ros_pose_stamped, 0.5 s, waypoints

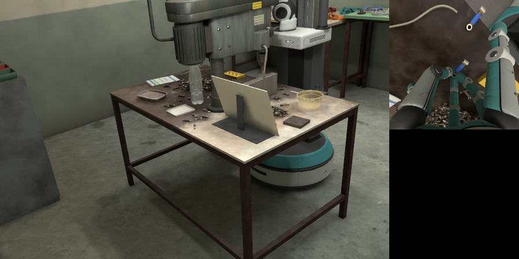R 282 -435 51, 1 0 -100, 25 97 0, 7, tips 0 -11 146, 100 -32 140, 7 9 146, -6 9 146, -95 -31 143. Base. Camera 1808 1488 728, -51 -75 -42, -80 60 -9
pose: {position: {x: 0.2817, y: -0.4349, z: 0.0507}, orientation: {x: 0.125, y: 0.992, z: 0.001, w: 0.003}}
gripper: {position: 0.0066}
thumb: {thumb_x: 0.0000, thumb_y: -0.0111, thumb_z: 0.1461}
index: {index_x: 0.0998, index_y: -0.0324, index_z: 0.1401}
middle: {middle_x: 0.0067, middle_y: 0.0094, middle_z: 0.1460}
ring: {ring_x: -0.0064, ring_y: 0.0092, ring_z: 0.1462}
little: {little_x: -0.0955, little_y: -0.0309, little_z: 0.1429}
base: {forward: 0.0000, left: 0.0000, turn_left: 0.000}

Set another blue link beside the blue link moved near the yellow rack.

pose: {position: {x: 0.1981, y: -0.4232, z: 0.0405}, orientation: {x: 0.141, y: 0.990, z: 0.001, w: 0.003}}
gripper: {position: 0.0000}
thumb: {thumb_x: 0.0000, thumb_y: -0.0010, thumb_z: 0.1401}
index: {index_x: 0.0996, index_y: -0.0323, index_z: 0.1405}
middle: {middle_x: 0.0012, middle_y: 0.0018, middle_z: 0.1410}
ring: {ring_x: -0.0011, ring_y: 0.0017, ring_z: 0.1410}
little: {little_x: -0.1000, little_y: -0.0323, little_z: 0.1396}
base: {forward: -0.0002, left: 0.0001, turn_left: 0.000}
